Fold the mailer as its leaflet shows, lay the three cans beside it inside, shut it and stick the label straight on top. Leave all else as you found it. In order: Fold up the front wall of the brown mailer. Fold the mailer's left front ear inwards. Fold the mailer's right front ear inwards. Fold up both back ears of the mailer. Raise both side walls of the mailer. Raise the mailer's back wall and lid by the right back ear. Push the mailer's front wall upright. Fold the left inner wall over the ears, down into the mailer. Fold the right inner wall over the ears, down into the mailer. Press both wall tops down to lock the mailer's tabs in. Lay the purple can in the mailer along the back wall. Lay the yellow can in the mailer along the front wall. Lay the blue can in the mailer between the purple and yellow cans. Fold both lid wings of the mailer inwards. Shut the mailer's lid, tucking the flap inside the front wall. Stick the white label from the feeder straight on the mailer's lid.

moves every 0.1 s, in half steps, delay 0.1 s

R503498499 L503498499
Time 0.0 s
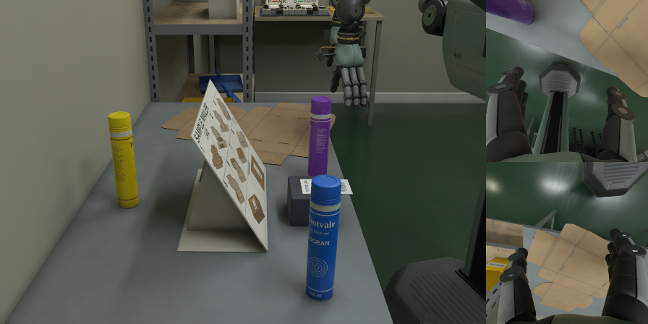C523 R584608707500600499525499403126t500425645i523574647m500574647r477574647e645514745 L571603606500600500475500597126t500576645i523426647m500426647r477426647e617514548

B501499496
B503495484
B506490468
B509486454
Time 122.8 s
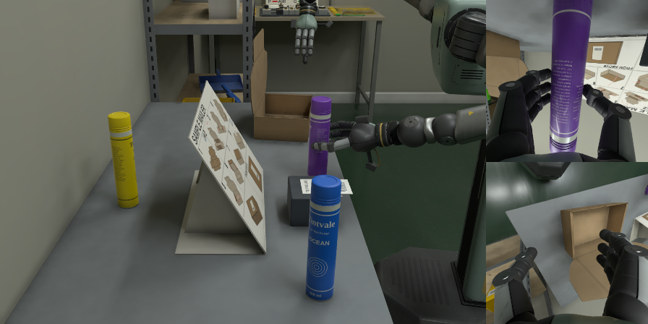C523 R556602726493590456485456412099t500441645i523558647m500558647r477558647e635536775 L551623565412526540458500409046t500532644i523469647m500468646r477469647e677574504

L496492514496506498500t500468488i500520495m500519496r500520495
L487480538489518490500
R498498508 L475470572478530485500
R492498521e497484492 L469468603469542481500e377472475
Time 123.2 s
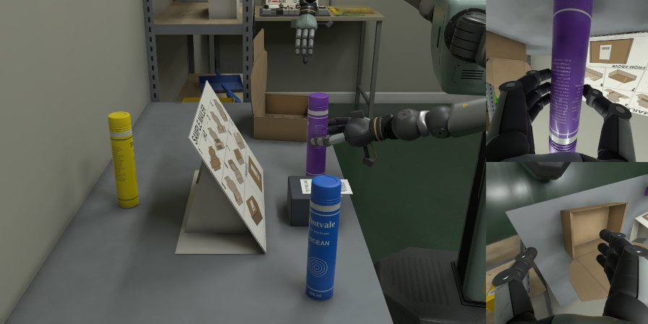C523 R556601726492590457485456411099t500441645i523558647m500558647r477558647e635535775 L548620574420535548447496415045t500532644i523469647m500469646r477470647e667570500

R492500523e497480492 L469472616461548479500e342474483
L473478613457546484500e320468501
L475484614453546487500
L480490608452540489500
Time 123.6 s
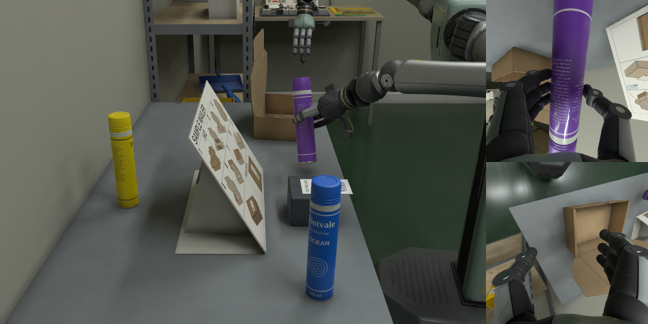C523 R554602729493590457485456411099t500441645i523558647m500558647r477558647e635533774 L542616599445561557420482442045t500532644i523469647m500469646r477470647e630563500

L480486603452536493500
L481488597453532497500
R504498502 L482490595451528501500e339432621
L482490593451526501500e359420644
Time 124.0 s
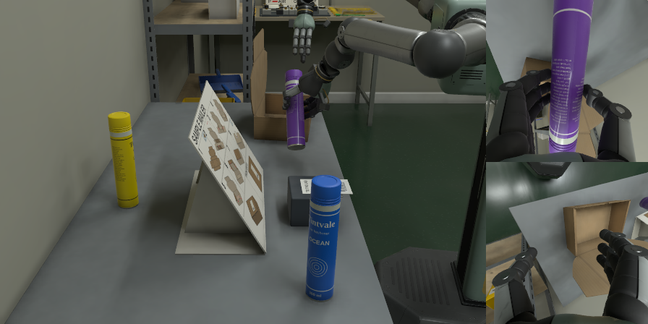C523 R554601729493590457485456411099t500441645i523558647m500558647r477558647e635533774 L537615620460581543409469473045t500532644i523469647m500469646r477470647e592550520

L483490596452522504500
L485492597452516508500
L485492601453514511500
L489498603455510512500
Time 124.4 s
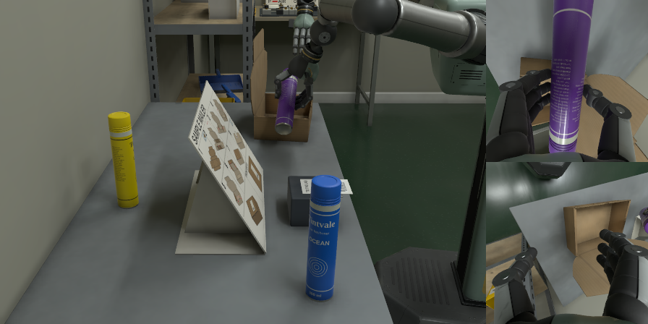C523 R554602729493590457485456411099t500441645i523558647m500558647r477558647e635533774 L533614641460590517409460499045t500532644i523469647m500469646r477470647e571535558

L490504606457506515500
L489510612461502517500
L488520614468498520500e517502707
L489530608475496519500e536514687
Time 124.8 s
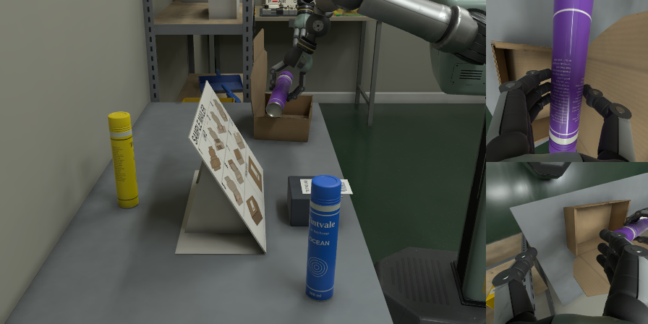C523 R554602730493590456485456412099t500441645i523558647m500558647r477558647e635533774 L530616665450586491414451513045t500532644i523469647m500469646r477470647e570531603

L488532587485494517500e546514650
L486524558496494514500e540510598
L491510524e521504545
L497502501501500503500
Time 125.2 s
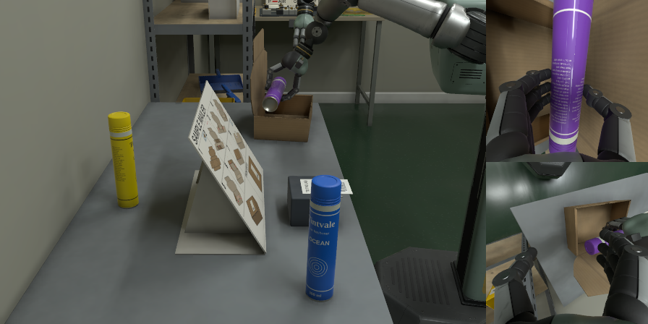C523 R554602730493590456485456412099t500441645i523558647m500558647r477558647e635533774 L527621679443580483418444514045t500531644i523469647m500469646r477470647e577533625

hold
L502498496
hold
hold
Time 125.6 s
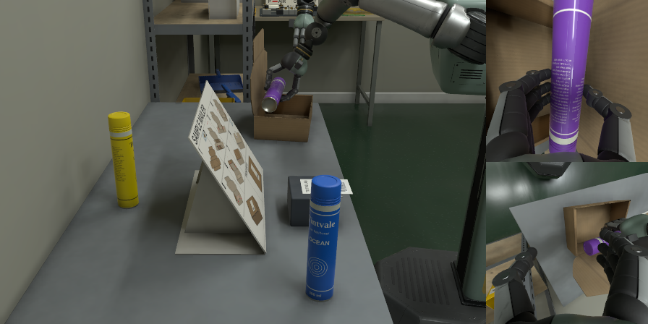C523 R554602729493590456485456412099t500441645i523558647m500558647r477558647e635533774 L527621678442580484418444514045t500531644i523469647m500469646r477470647e578533625

hold
L501496494
hold
hold
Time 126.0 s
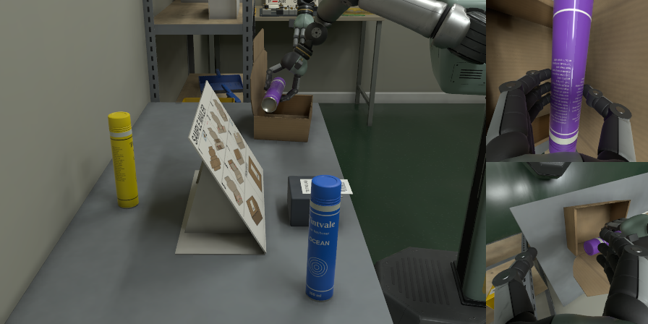C523 R554602730493590456485456412099t500441645i523558647m500558647r477558647e635533774 L527621678442580484418444514045t500531644i523469647m500469646r477470647e577533625

L503498499
L503500499
L498516499e503510512
L494534499500498500500e501522516
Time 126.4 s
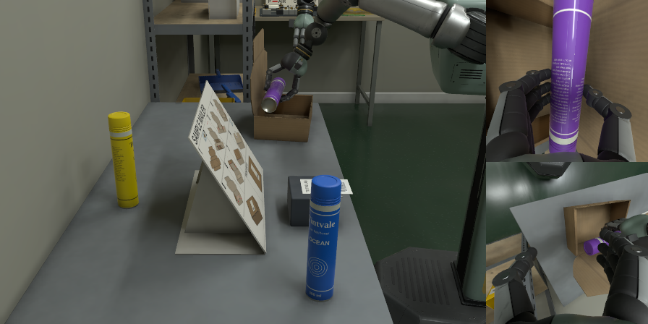C523 R554602730493590456485456412099t500441645i523558647m500558647r477558647e635533774 L526623678442580483418444514045t500531644i523469647m500469646r477470647e578533626

L496552498e497534516
L499562497e495542515
L501556498e496540514
L504546497e498534510
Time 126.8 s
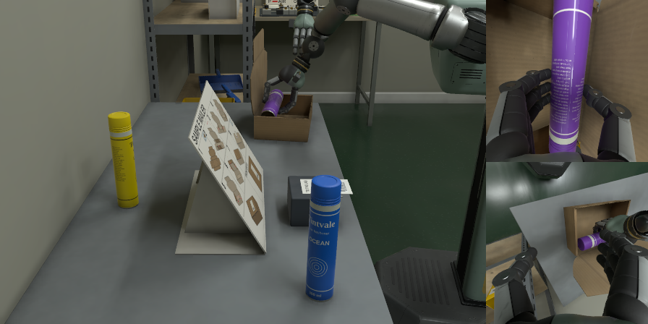C523 R554602730493590456485456412099t500441645i523558647m500558647r477558647e635533774 L525636678443580483418444513045t500531644i523469647m500469646r477470647e577541629

L504536497
L504530497
L503516499
hold
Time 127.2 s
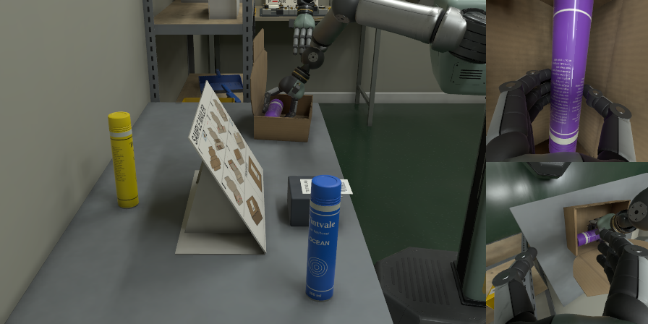C523 R554602730492590456485456412099t500441645i523558647m500558647r477558647e635533774 L525643678443580483418444513045t500531644i523469647m500469646r477470647e576545630

hold
hold
L502502501t500473491i500517496m500516496r500516496
L502506505t500488498i500507499m500507499r500507499
L503508504t500501500i500499500m500499500r500499500
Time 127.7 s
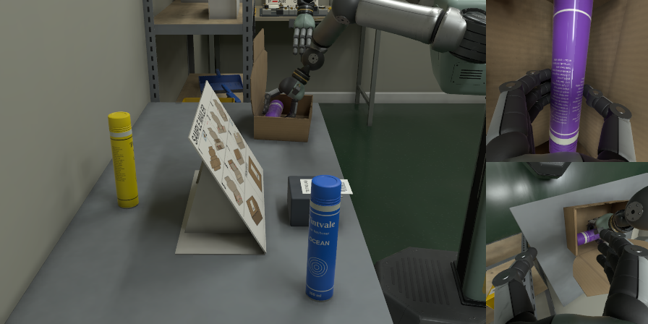C523 R554601729492590456485456412099t500441645i523558647m500558647r477558647e635533774 L525643679442580483418444513046t500532644i523469647m500469646r477471646e577546631

hold
L504504502
Lt500499499i500498500m500498500r500497501
L504500500t500500499i500497500m500497500r500495501
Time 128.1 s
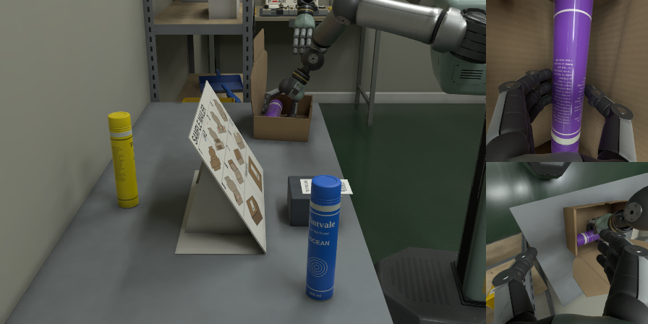C523 R554602729493590456485456412099t500441645i523558647m500558647r477558647e635533774 L525643679443580483418444514050t500536645i523468647m500468647r477472646e577546631

L506496501t500504500i500494500m500494500r500488501
L510484498t500508500i500491500m500491500r500483501
L515472496t500513500i500489500m500489500r500477500
L520454494t500513500i500488500m500488500r500478499
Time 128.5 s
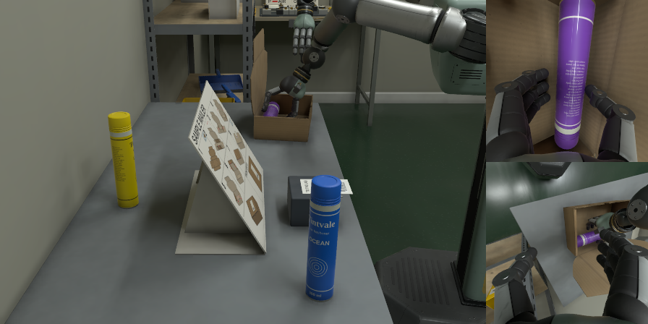C523 R554602730493590456485456412099t500441645i523558647m500558647r477558647e635533774 L527640679443580483418444514065t500542645i523460647m500460647r477457647e577544630

L523438493t500510500i500490500m500490500r500490499
L520418494r500498500e515436492
L517410492502498501500r500503501e525422494
L515430478509486500500e522430486
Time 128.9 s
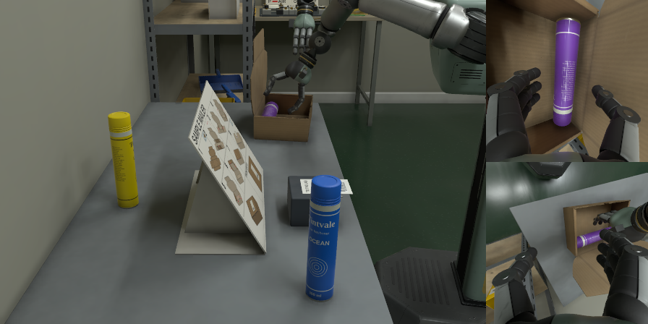C523 R554602730493590456485456412099t500441645i523558647m500558647r477558647e635533774 L531624678442580484418444513083t500551645i523450647m500450647r477448646e580530628

L512458457518470500500e515442474
L510468423526454501500e504442449
R504498491500498500500 L513470398532442502500e496444423
R521498470496492500500 L514472385537438502500e489454406
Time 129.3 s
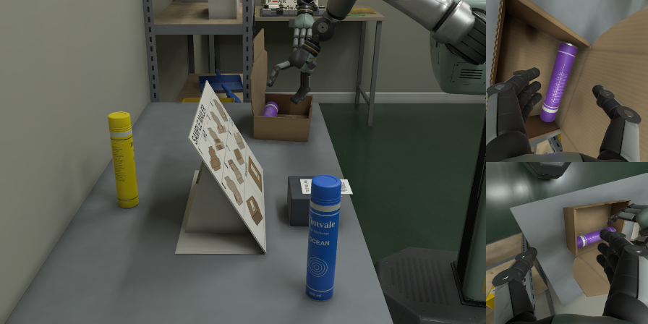C523 R555602729493590456486456412099t500441645i523558647m500558647r477558647e635533774 L534616664447583481421444476084t500552645i523450647m500450647r477449647e581517616

R540496444491484500500 L516474386534438503500e494458404
R557498416487476500500 L516476386532436502500e497466403
R571500401484472501500 L515478383532434502500e496478392
R566500407484474501500 L513478378530432503500e497490384
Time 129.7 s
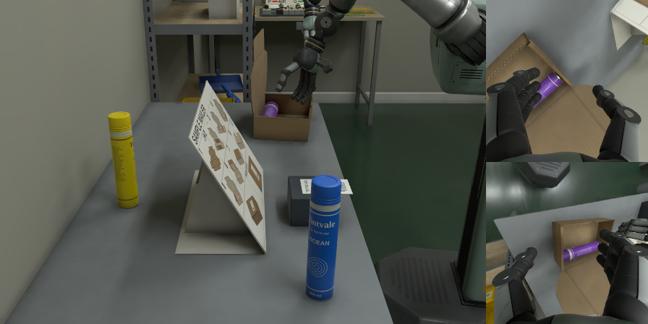C523 R566602713500585448500448415099t500441645i523558647m500558647r477558647e638536776 L537611639455587480445455429084t500552645i523450647m500450647r477449647e580508592

R549496430487480500500 L513480380527432504500e503498386
R527498462 L512480382527432504500e517492393
R509498486496496498500 L513480380526432506500e533482398
L513480382523432507500e536490400
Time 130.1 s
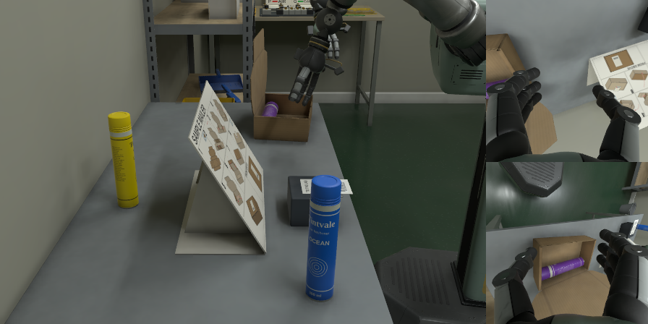C523 R573601703506582443508443418099t500441645i523558647m500558647r477558647e639538777 L539607612462590478491472404084t500552645i523450647m500450647r477450647e584506567

L514480385522432506500e534506399
L513482382520430505500e534516399
L513482384520432505500e538520405
L513482389519432507500e542524411
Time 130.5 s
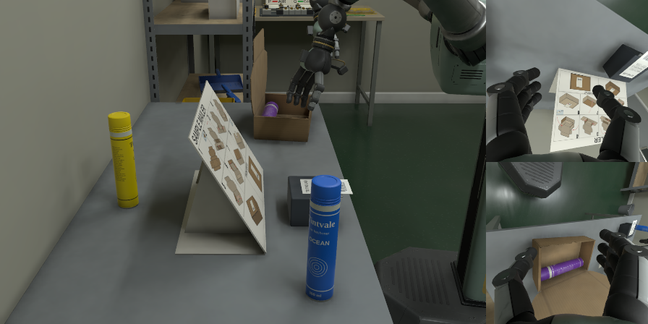C523 R573601703506582443508442419099t500441645i523558647m500558647r477558647e639538777 L542603587471593476540489409084t500552645i523450647m500450647r477450647e593508545

L513482393516432508500e541526422
L511486417511442505500e530522446
L507490448507458503500e515514474
L503494475503476504500
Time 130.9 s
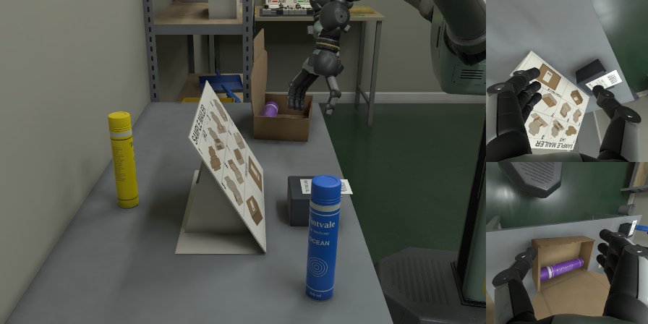C523 R573601703506582443508443419099t500441645i523558647m500558647r477558647e639538777 L544601569478594475575500434084t500552645i523450647m500450647r477450647e601513531

hold
L503498499
hold
hold
hold
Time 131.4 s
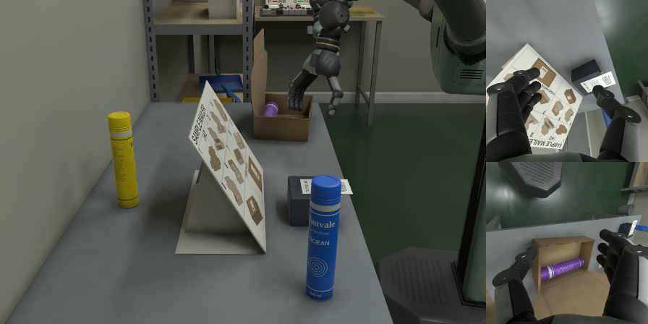C523 R573601703506582443508443419099t500441645i523558647m500558647r477558647e639538777 L544601568478594474577500436084t500552645i523450647m500450647r477450647e601514531

B503501497
B512502487
R500500500 B525504473
R495504502500500500500 B537506461
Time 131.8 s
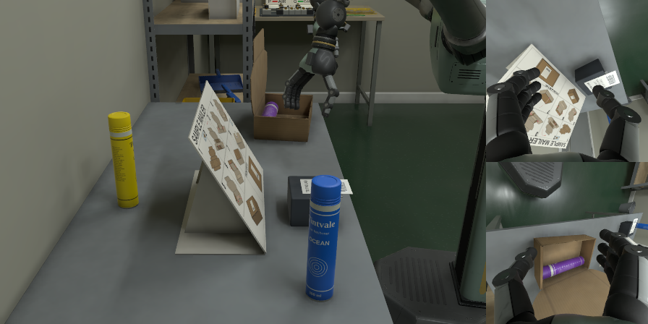C523 R571601707503582443505443418099t500441645i523558647m500558647r477558647e639538779 L537600574476594475574501433084t500552645i523450647m500450647r477450647e591514534

B545508453
B549508449
B546507451
B541506456
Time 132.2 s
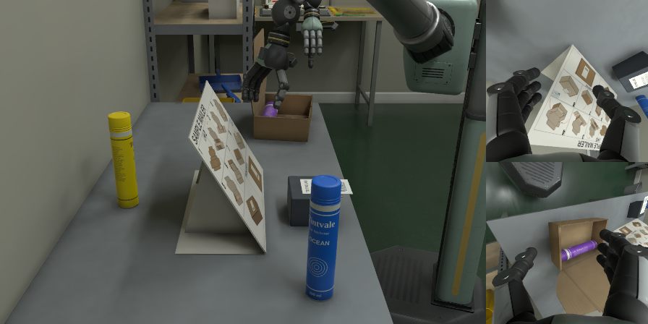C523 R560602724496582443493443418099t500441645i523558647m500558647r477558647e639538785 L507601597474594478564500423084t500552645i523450647m500450647r477450647e557514550

B533506464
B521504477
B509501490
hold
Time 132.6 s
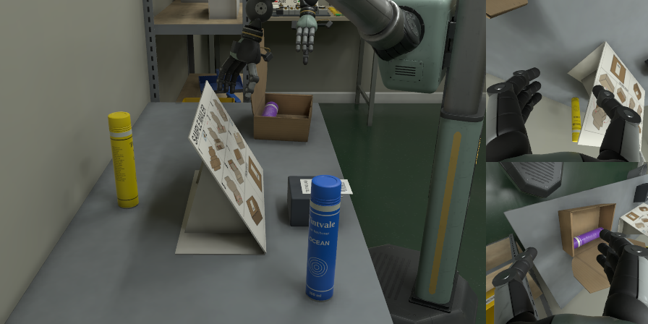C523 R557602733491582443487443419099t500441645i523558647m500558647r477558647e641538788 L495601611472594480558500418084t500552645i523450647m500450647r477450647e541513558

hold
hold
hold
hold
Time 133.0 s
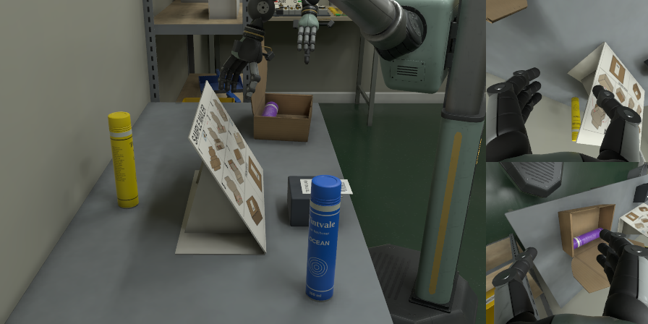C523 R558601733491582443487443419099t500441645i523558647m500558647r477558647e641538788 L496600610472594480558500419084t500552645i523450647m500450647r477450647e540514559

L500500500
hold
hold
hold
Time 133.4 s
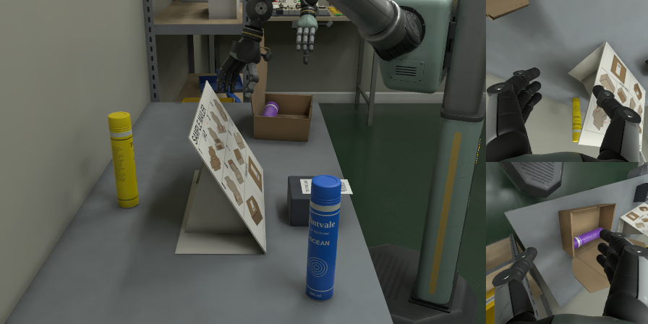C523 R558601733491582443487443419099t500441645i523558647m500558647r477558647e640538788 L495601610472594480558500419084t500552645i523450647m500450647r477450647e540514559

L487498509504516506500
L466498520508536515500
L449498524513552524500
L432500523515562534500e509584420
